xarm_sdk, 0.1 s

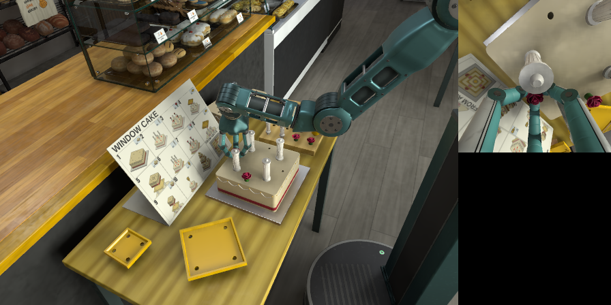R 526 -143 84, 1 8 -100, 0 100 8, 11, tips 0 -14 151, 12 7 152, -12 7 152. Base. Camera 442 666 782, 10 -75 -65, -100 -7 -7
arm.set_servo_cartesian([525.8, -142.7, 83.5, 175.6, 0.4, 180.0])
arm.set_gripper_position(66)
arm.move_thumb(0.0, -14.2, 151.3)
arm.move_index(11.7, 6.7, 152.1)
arm.move_middle(-12.4, 7.2, 151.9)
base.move(0.0, 0.0, 0.0)

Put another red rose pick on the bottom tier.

arm.set_servo_cartesian([525.8, -142.7, 83.6, 175.6, 0.4, 180.0])
arm.set_gripper_position(73)
arm.move_thumb(0.0, -15.6, 151.3)
arm.move_index(12.7, 7.3, 152.1)
arm.move_middle(-13.4, 7.7, 151.9)
